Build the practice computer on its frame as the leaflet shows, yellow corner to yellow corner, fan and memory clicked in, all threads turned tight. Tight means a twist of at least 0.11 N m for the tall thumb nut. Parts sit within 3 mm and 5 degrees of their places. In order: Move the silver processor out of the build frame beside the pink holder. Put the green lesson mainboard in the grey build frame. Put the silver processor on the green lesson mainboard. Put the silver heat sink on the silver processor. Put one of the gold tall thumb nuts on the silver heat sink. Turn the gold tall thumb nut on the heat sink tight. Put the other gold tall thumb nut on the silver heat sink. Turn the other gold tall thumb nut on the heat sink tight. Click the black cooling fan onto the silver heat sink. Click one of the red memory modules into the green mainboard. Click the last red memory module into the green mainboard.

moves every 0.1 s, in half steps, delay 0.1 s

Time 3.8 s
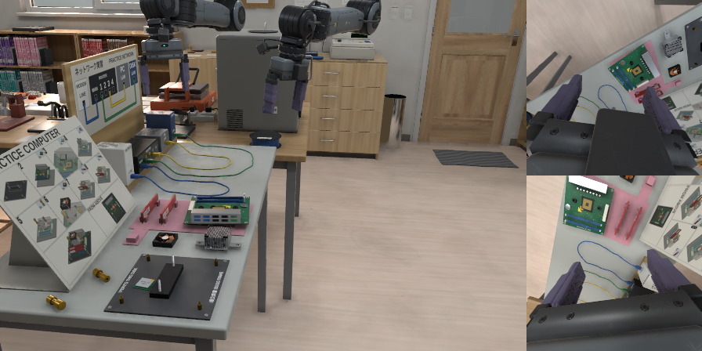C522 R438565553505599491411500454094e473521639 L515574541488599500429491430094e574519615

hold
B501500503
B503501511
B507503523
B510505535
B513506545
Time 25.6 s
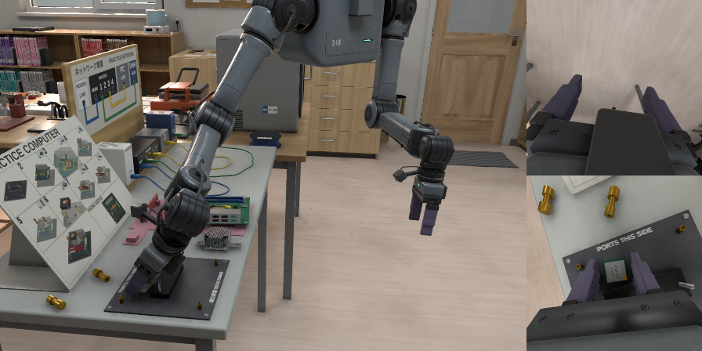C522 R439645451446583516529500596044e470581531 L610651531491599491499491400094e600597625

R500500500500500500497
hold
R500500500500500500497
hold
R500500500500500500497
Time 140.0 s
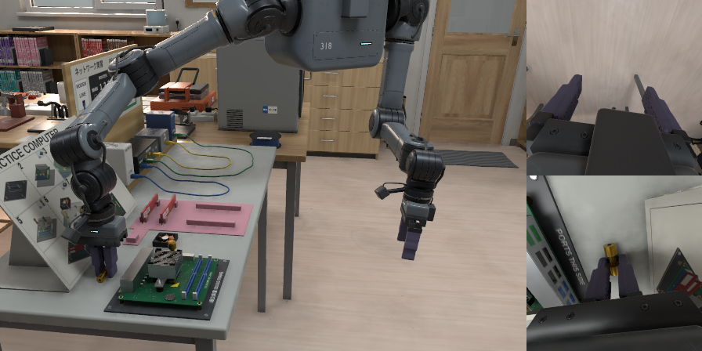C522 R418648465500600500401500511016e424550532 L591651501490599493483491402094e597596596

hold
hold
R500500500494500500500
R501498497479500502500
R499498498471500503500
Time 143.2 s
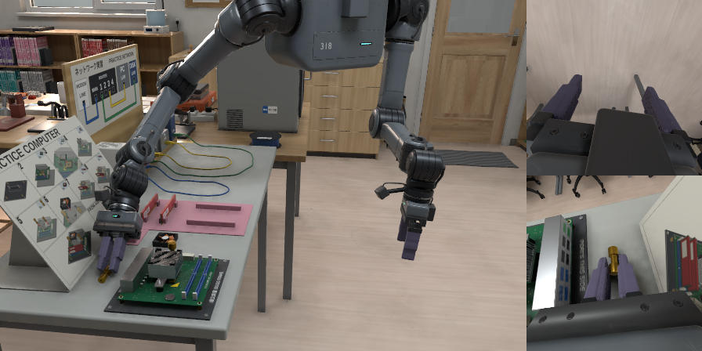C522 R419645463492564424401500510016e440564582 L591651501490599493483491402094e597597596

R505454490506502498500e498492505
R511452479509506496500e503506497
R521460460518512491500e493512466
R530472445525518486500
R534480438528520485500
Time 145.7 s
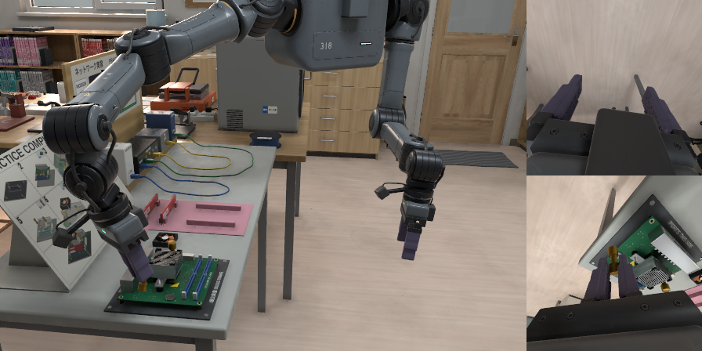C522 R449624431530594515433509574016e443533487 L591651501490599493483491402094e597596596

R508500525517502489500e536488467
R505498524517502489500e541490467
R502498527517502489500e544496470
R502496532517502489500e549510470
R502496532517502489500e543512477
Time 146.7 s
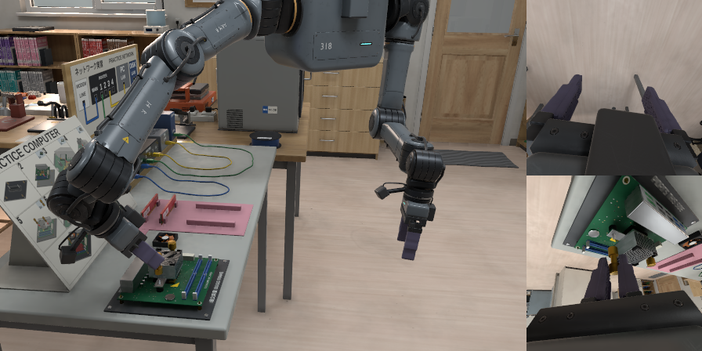C522 R451627444547579538437500577016e460536476 L591651501490599493483491402094e597597596

R500508500
hold
hold
hold
R498502501
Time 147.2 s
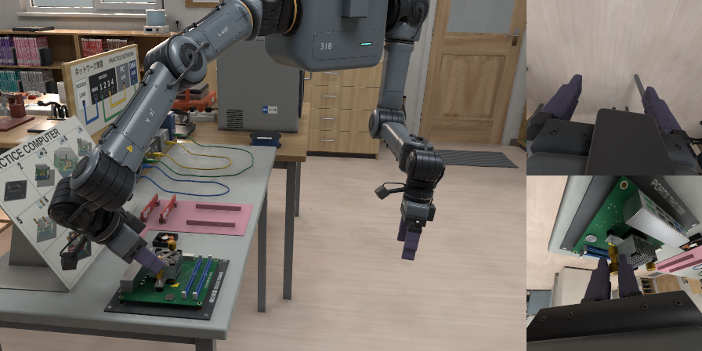C522 R451628444547579539437500577016e460537476 L591651501490599493483491402094e597597596

R498504501497502499500
R498506501e490496502
R498508501e493496503
R502508499e498500501
R502510499e500504500
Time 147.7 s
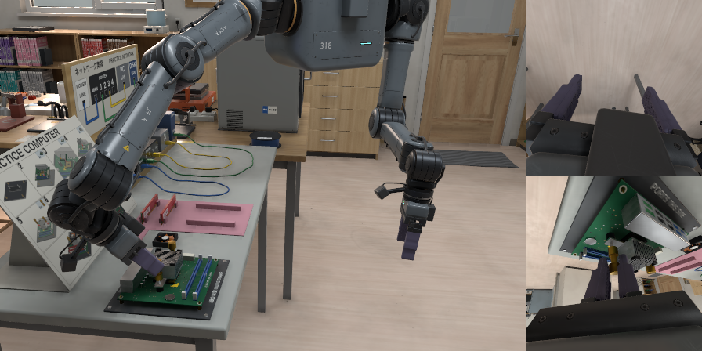C522 R451630445548579538437501578016e459537477 L591651501490599493483491402094e597596596

R500510500e503508501
R500508500e503506501
R502506499e502504499
Re500502500
hold
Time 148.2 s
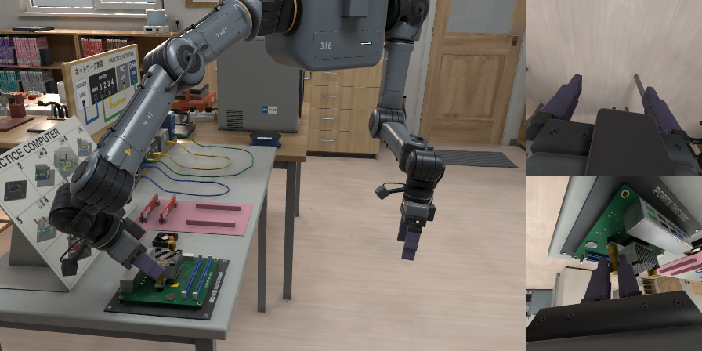C522 R451632444548579538437501578016e459538477 L591651501490599493483491402094e597596596

hold
R501500502
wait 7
R500500500500500500510
R500500500500500500507
hold
hold
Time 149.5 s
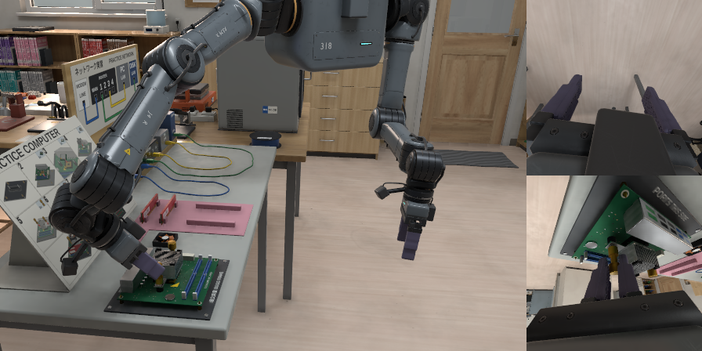C522 R451632444548579537437501578016e459538477 L591651501490599493483491402094e597596596

hold
hold
hold
R500500500497500503500e484486504
R498500501494500507500e470476512
R498500501492500512500
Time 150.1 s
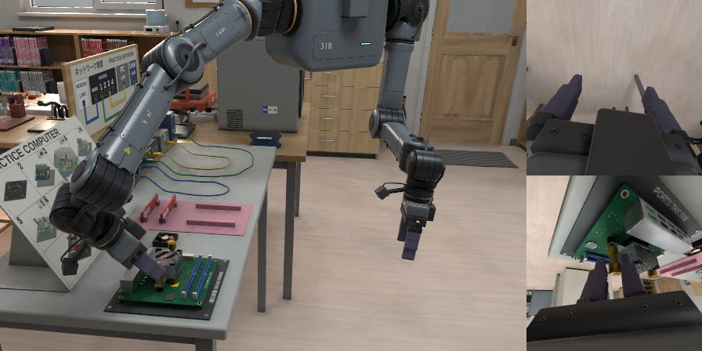C522 R451632444547581536437501578023e456535478 L592651501490599493483491402094e597597596

R499500503489500515500
R501496502485500521500
R499494498482500524500
R500494496480500525500
R504496499479500523500
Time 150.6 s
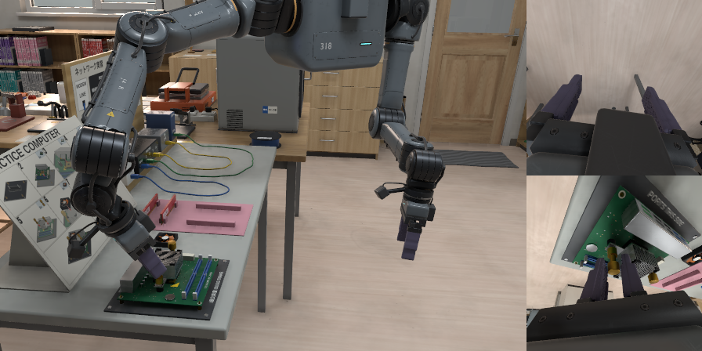C522 R451631445531592525437500578023e437524491 L591651501490599493483491402094e597597596

R503498501479502523500
R501500502480502525500
R503500501480500525500
R504498500481500522500
R503498501488500518500
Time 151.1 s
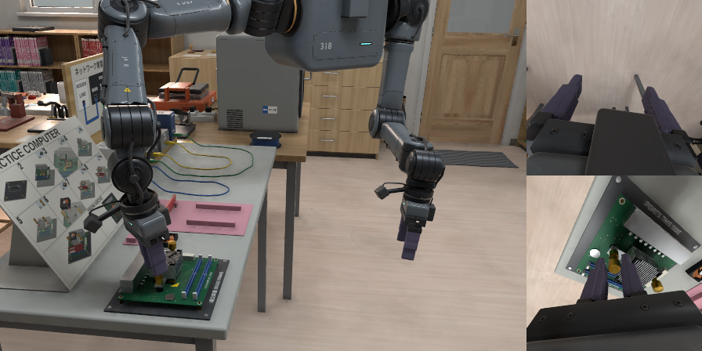C522 R452631445508600505438501578023e429518500 L591651501490599493483491402094e597597596

R500500500492500512500
R500500500
R499500503499500503500
hold
hold
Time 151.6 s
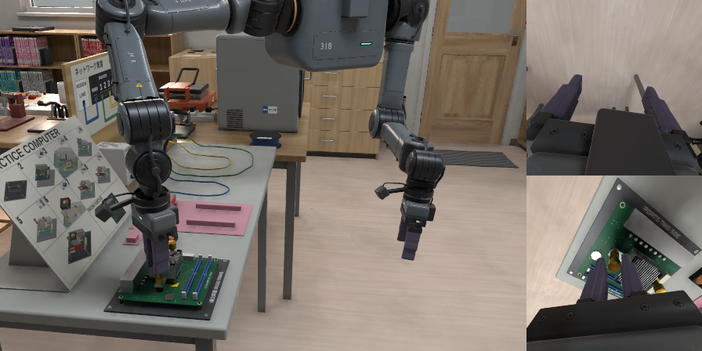C522 R452630445500600500438500578023e428517500 L591651501490599493483491402094e597597596

hold
R501500497
R501500497500492500500
R502500499500454500500
R500500500500416500500
R500500500500398500500
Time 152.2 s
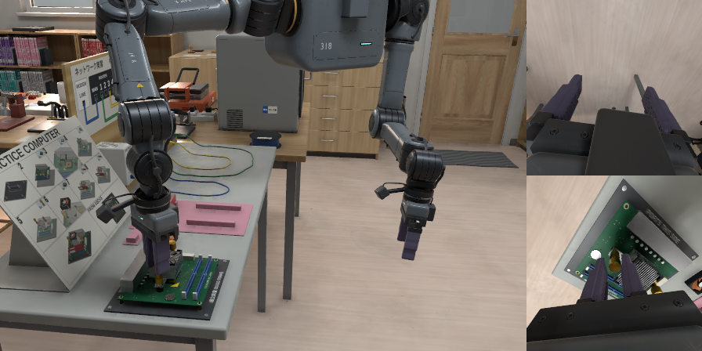C522 R452630445500600500421500561023e429518500 L591651501490599493483491402094e597597596

R500500500500394500500
R500500500500394500500
R500500500500396500500
R500500500500396500500
R500500500500402500500
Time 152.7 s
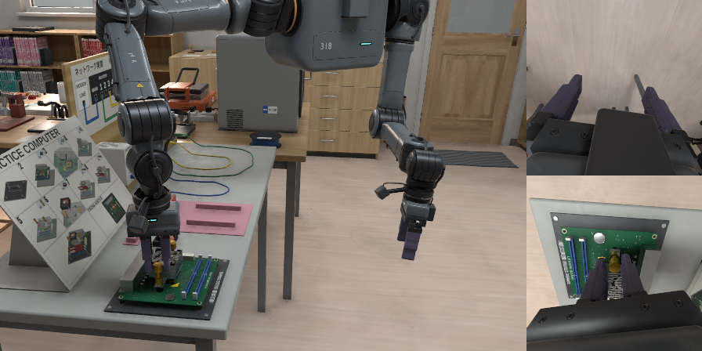C522 R452631445500600500406500466023e429518500 L591651501490599493483491402094e597597596

R500500500500438500500
R500500500500478500500
hold
R500500500500500500477
hold
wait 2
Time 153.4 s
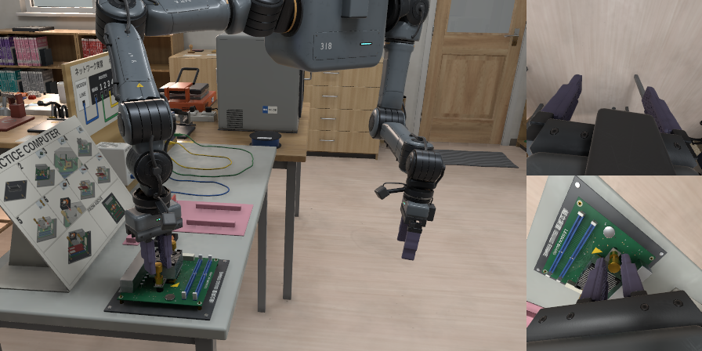C522 R452631445500600500425500434023e429518500 L591651501490599493483491402094e597597596

hold
hold
R498500501500508500500
R498500501500544500500
R500500500500582500500
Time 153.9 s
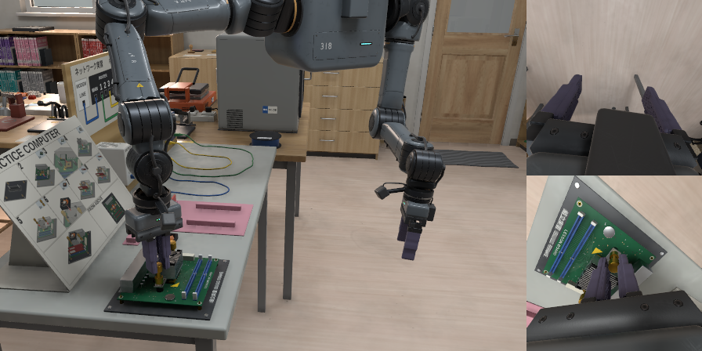C522 R452631445500600500416500445016e429518500 L592651501490599493483491402094e597597596

R500500500500598500500
R500500500500600500500
R500500500500602500500
R500500500499602498500
R501500502499602498500
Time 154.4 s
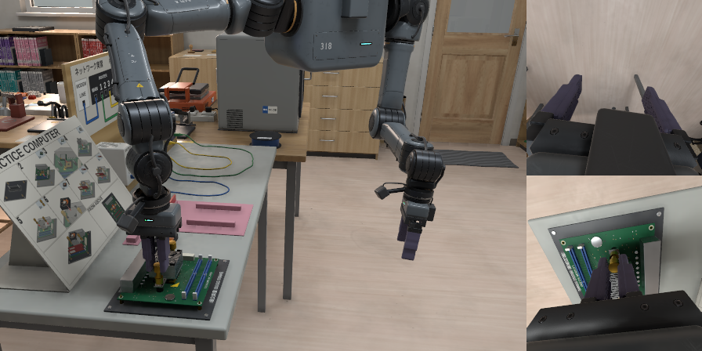C522 R452631445500600500404500528016e428517500 L591651501490599493483491402094e597597596

R501500502500600500500
R503498501502602499500
R502498499502602499500
R502498499500600500500
R502498499500602500500
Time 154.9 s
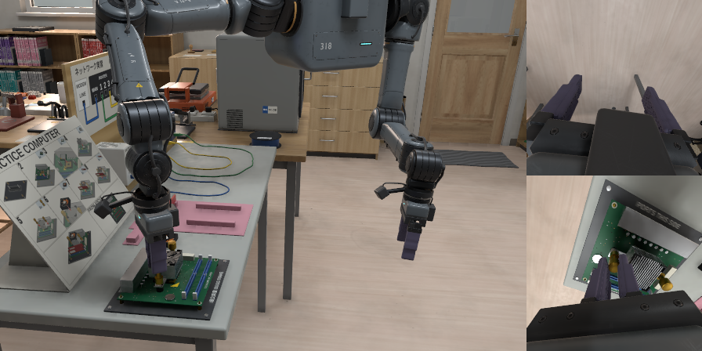C522 R451631445500600500469500595016e428518500 L591651501490599493483491402094e597597596

R502498499499602498500
R502498499499600498500
R502498499500602500500
R502498499500602500500
R501498497499602498500
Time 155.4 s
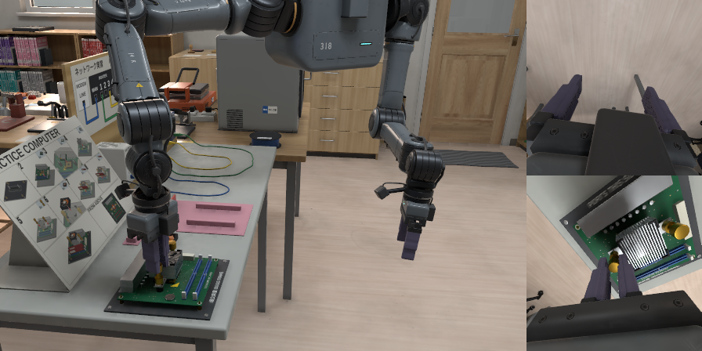C522 R452631445500600500568500573016e428517500 L591651501490599493483491402094e597597596

R501498497499602498500
R501498497499602498500
R501498497500602500500
R501498497500600500500
R501498497499600498500
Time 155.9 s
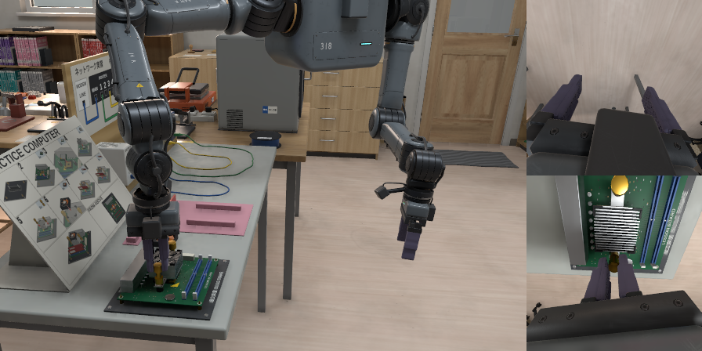C522 R452631445500600500600500495016e429518500 L591651501490599493483491402094e597597596

R500498496499602498500
R499498496500596500500
R499498496500558500500
R499498498498520501500
hold
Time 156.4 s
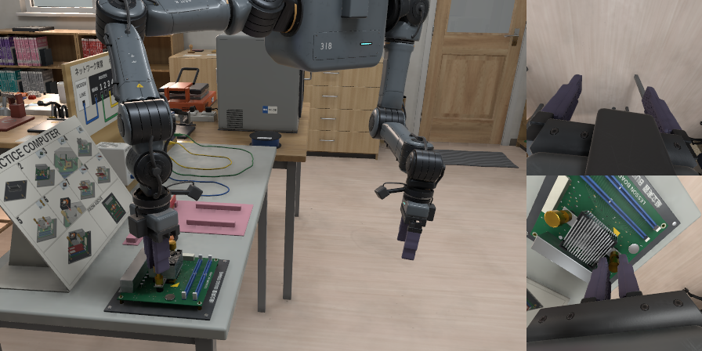C522 R452631445500600500570500429016e429518500 L591651501490599493483491402094e597597596

hold
R499498496500500500510
R499498496500500500507
hold
hold
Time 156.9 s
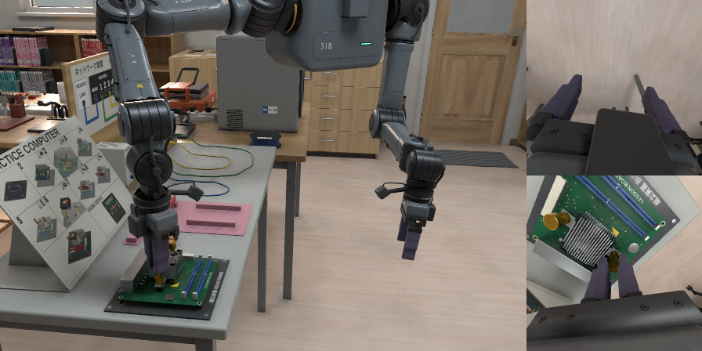C522 R452631445500600500570500428023e429518500 L591651501490599493483491402094e597597596

R500500500500492500500
R501502502500454500500
R501500502500414500500
R501500502500394500500
R498500501500392500500
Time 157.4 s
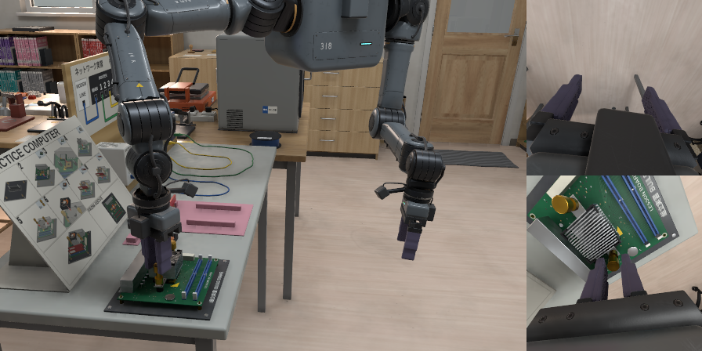C522 R452630445500600500594500465023e428517500 L591651501490599493483491402094e597597596

R498500501500392500500
R500500500500392500500
R500500500500392500500
R500500500498392501500
R500500500498392501500
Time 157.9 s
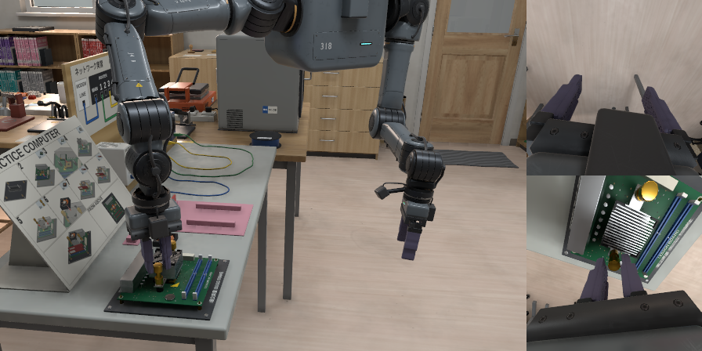C522 R452630445501600500578500563023e428517500 L591651501490599493483491402094e597597596

R500500500500392500500
R500500500500392500500
R500500500500392500500
R500500500500392500500
R500500500498392501500
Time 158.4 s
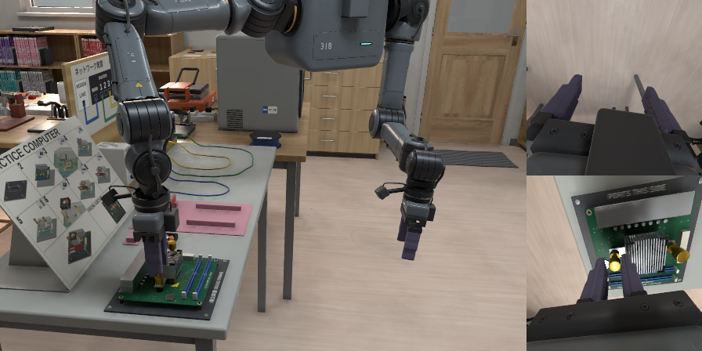C522 R452630445501600500486500599023e429518500 L591651501490599493483491402094e597597596

R500500500498392501500
R500500500500392500500
R500500500500392500500
R500500500498392501500
R500500500498392501500
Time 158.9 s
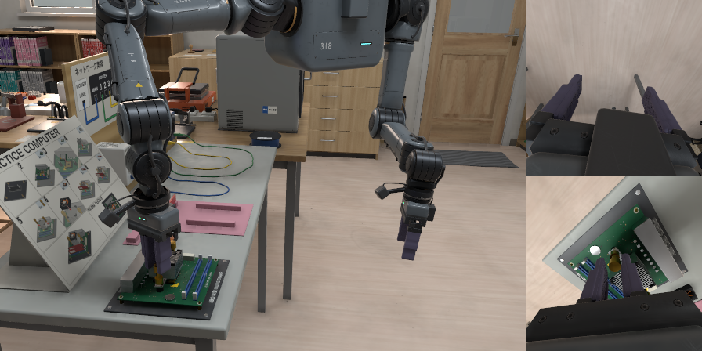C522 R452630445501600500408501538023e428517500 L591651501490599493483491402094e597597596

R500500500500392500500
R500500500500392500500
R500500500500392500500
R500500500500392500500
R500500500500392500500
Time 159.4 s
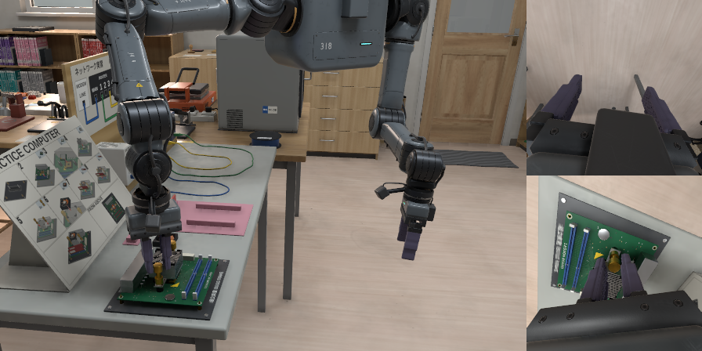C522 R452630445500600500427500432023e428518500 L591651501490599493483491402094e597597596

R500500500500392500500
R500500500498392501500
R500500500498392501500
R500500500500398500500
R500500500500438500500
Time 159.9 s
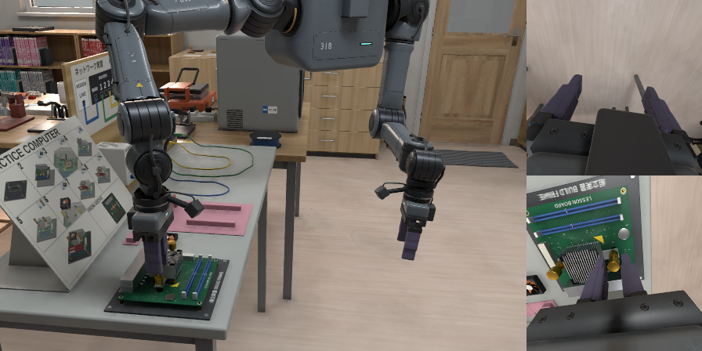C522 R452630445500600499519499402023e428517500 L591651501490599493483491402094e597597596

R500500500500478500500
hold
R500500500500502500477
R500500500500502500500
hold
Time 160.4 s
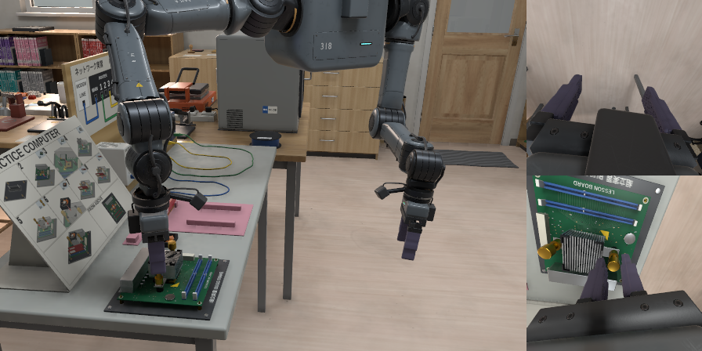C522 R452630445500600499528499404023e428517500 L591651501490599493483491402094e597597596

hold
hold
hold
R502500499500508500500
R502500499500546500500
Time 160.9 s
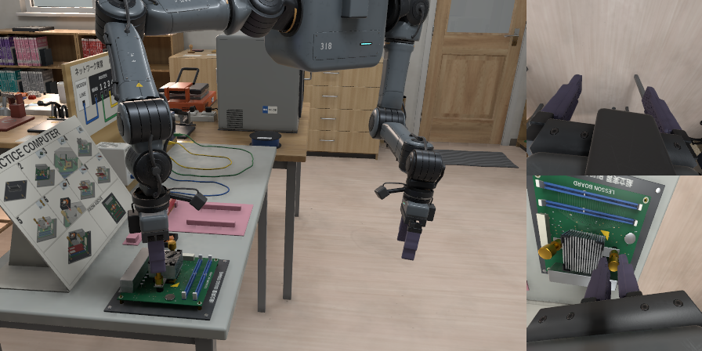C522 R452630445500600500525500403016e428517500 L591651501490599493483491402094e597597596

R502500499500586500500
R502500499500604500500
R502500499499608498500
R502500499499608498500
R502500499500608500500
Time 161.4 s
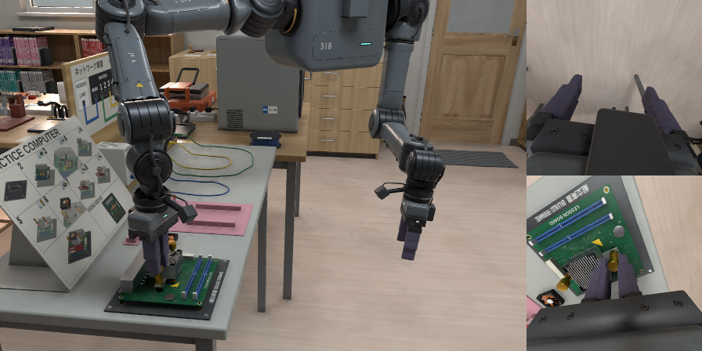C522 R452630445500600500437500422016e428517500 L591651501490599493483491402094e597597596

R501500497500608500500
R501500497500608500500
R501500497500608500500
R501500497499608498500
R501500497500608500500
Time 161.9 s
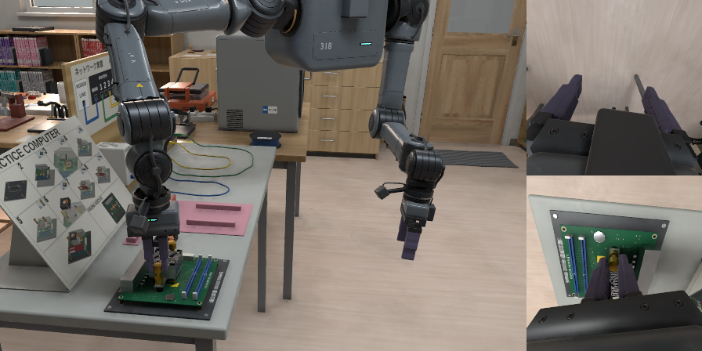C522 R452630445500600500400500504016e428518500 L591651501490599493483491402094e597597596

R501500497500608500500
R499500498500608500500
R499500498500608500500
R499500498500608500500
R499500498500608500500
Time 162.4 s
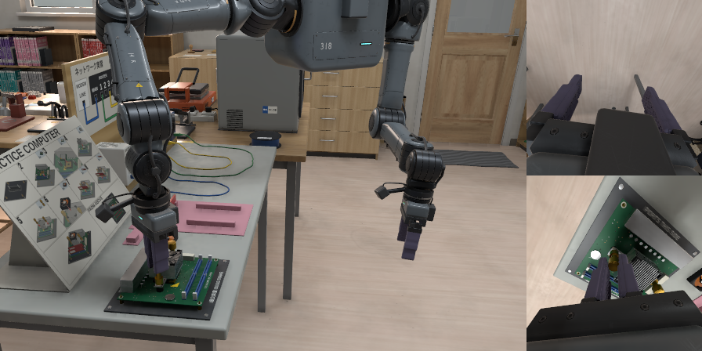C522 R452631445501600500452500588016e428517500 L591651501490599493483491402094e597597596

R499500498500608500500
R499500498500608500500
R499500498500610500500
R499500498500608500500
R499498498502608499500
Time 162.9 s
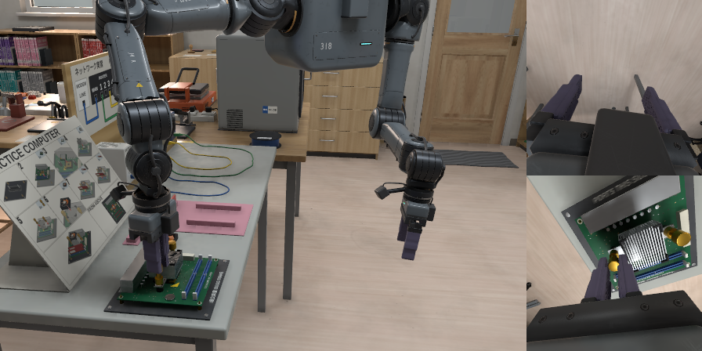C522 R452631445500600499560500580016e428517501 L591651501490599493483491402094e597597596

R500498500502608499500
R500498500500608500500
R500498500500608500500
R500498500502608499500
R500498500501608497500
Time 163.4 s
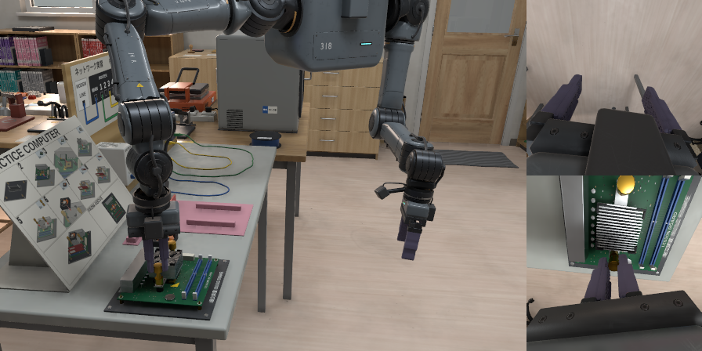C522 R452631445500600500600500500016e429518500 L591651501490599493483491402094e597597596

R500498500499608498500
R500498500500602500500
R500498500500562500500
R502498499500522500500
hold
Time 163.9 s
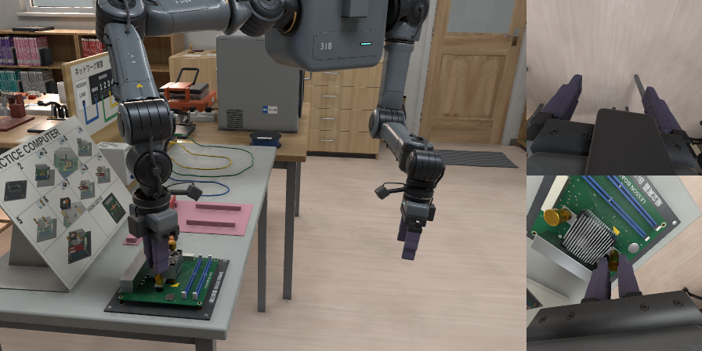C522 R452631445500600500570500429016e429518500 L591651501490599493483491402094e597597596

hold
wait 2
R500498500499500498510
R500498500499500498507
hold
hold
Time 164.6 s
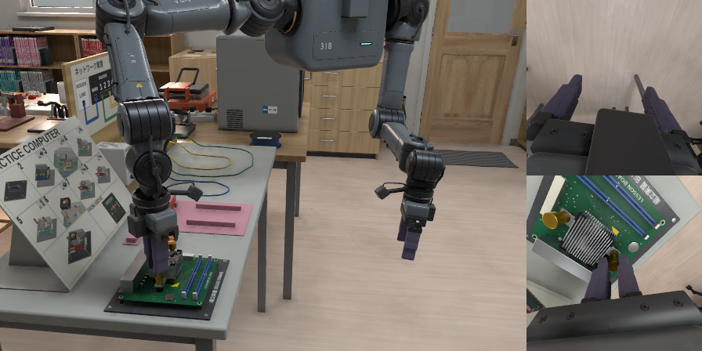C522 R452631445500600500570500428016e428518500 L591651501490599493483491402094e597597596

hold
R500500500
R500502500500474500500
R500502500500430500500
R500500500500402500500
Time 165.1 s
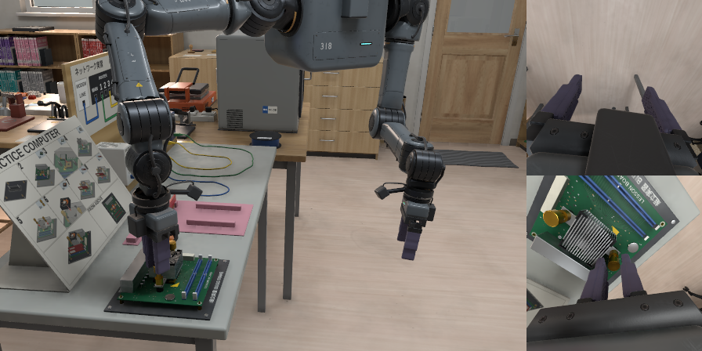C522 R452630445501600500580499440023e428518500 L591651501490599493483491402094e597597596

R500500500500394500500
R500500500500392500500
R500500500498392501500
R498500501498392501500
R498500501501392502500
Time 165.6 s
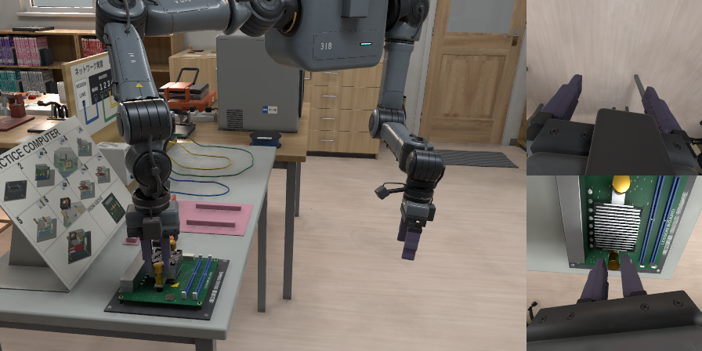C522 R452630445501600499593500536023e428517500 L591651501490599493483491402094e597597596

R500500500501392502500
R502500499500392500500
R500500500500392500500
R500500500500392500500
R500500500500392500500
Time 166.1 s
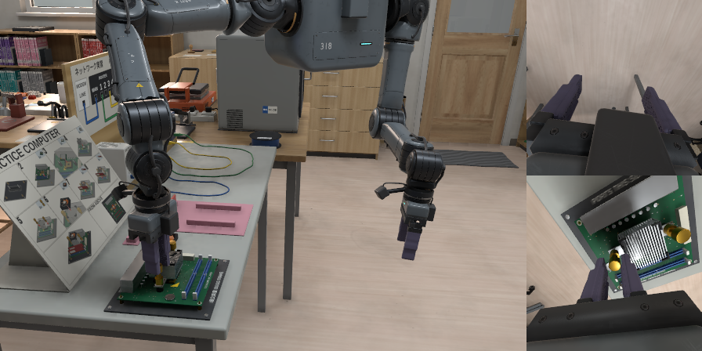C522 R452630445500600500517500599023e429518500 L591651501490599493483491402094e597597596

R500500500500392500500
R500500500500392500500
R500500500500392500500
R500500500500392500500
R500500500499392498500
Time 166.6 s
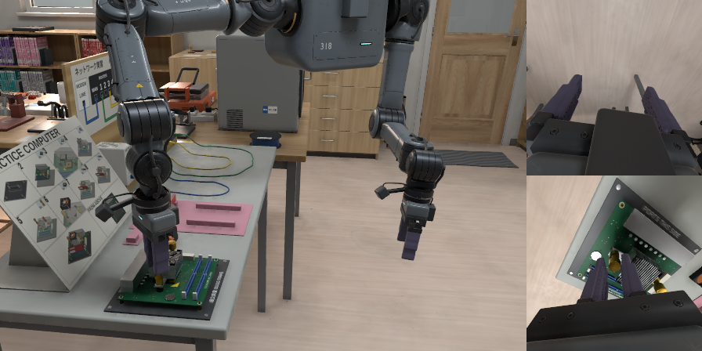C522 R452631445500600500424500565023e429518500 L591651501490599493483491402094e597597596

R500500500499392498500
R500498500498392501500
R500500500498392501500
R500500500500392500500
R500500500500390500500
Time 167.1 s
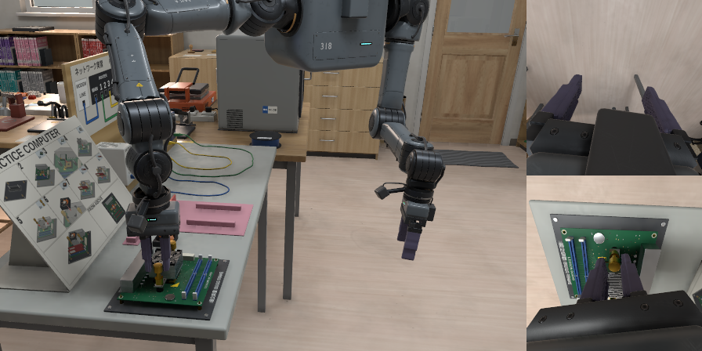C522 R452630445500600500405500467023e428517500 L591651501490599493483491402094e597597596

R500500500500392500500
R500500500500392500500
R500500500500392500500
R500500500500392500500
R500500500500392500500
